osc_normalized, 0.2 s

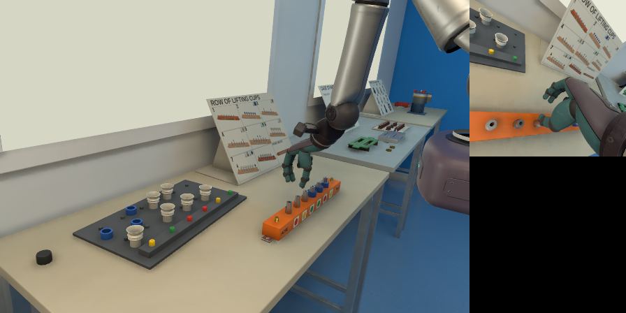R 453 -118 88, 0 0 -100, 89 -45 0, 34, tips 15 22 124, 24 71 125, 6 71 126, -10 41 63, -22 40 57. Base. Camera 129 728 418, 51 -81 -29, -84 -55 6

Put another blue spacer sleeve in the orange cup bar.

[0.162, 0.235, -0.020, -0.001, 0.003, 0.018, 0.30, 0.000, 0.000, 0.000, 0.000, 0.000, 0.000, 0.000, 0.000, 0.000, 0.000, 0.000, 0.000, 0.000, 0.000, 0.000, 0.000, 0.000, 0.000]
